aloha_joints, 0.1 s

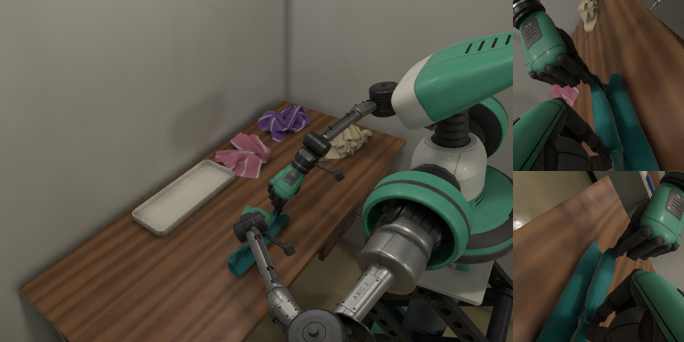R joints 84 33 -89 115 59 -50 -7, 443 69 874, 37 -2 -93, 3 100 0, 0, tips 15 40 125, 16 54 126, 6 45 63, -10 43 56, -22 42 51. L joints 31 83 -36 126 95 -40 -56, 439 214 875, 38 0 -92, -16 98 -7, 0, tips 15 -40 125, 16 -53 126, 6 -45 63, -10 -43 56, -22 -42 51. Torso joints 221. Base. Camera -20 814 1708, 46 -63 -62, -83 -56 -4
[0.548, 1.453, -0.626, 2.204, 1.655, -0.694, -0.985, 0.00, 0.015, -0.040, 0.125, 0.016, -0.053, 0.126, 0.006, -0.045, 0.063, -0.010, -0.043, 0.056, -0.022, -0.042, 0.051, 1.470, 0.569, -1.545, 2.001, 1.030, -0.881, -0.128, 0.00, 0.015, 0.040, 0.125, 0.016, 0.054, 0.126, 0.006, 0.045, 0.063, -0.010, 0.043, 0.056, -0.022, 0.042, 0.051, 0.221, 0.000, 0.000, 0.000]

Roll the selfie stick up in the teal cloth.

[0.479, 1.560, -0.658, 2.282, 1.616, -0.517, -0.991, 0.01, 0.017, -0.065, 0.115, 0.021, -0.029, 0.115, 0.006, -0.045, 0.063, -0.011, -0.043, 0.056, -0.021, -0.041, 0.051, 1.448, 0.587, -1.582, 2.081, 0.865, -0.882, -0.028, 0.00, 0.018, 0.064, 0.115, 0.021, 0.030, 0.115, 0.006, 0.045, 0.063, -0.010, 0.043, 0.056, -0.022, 0.042, 0.051, 0.221, 0.000, 0.000, 0.000]
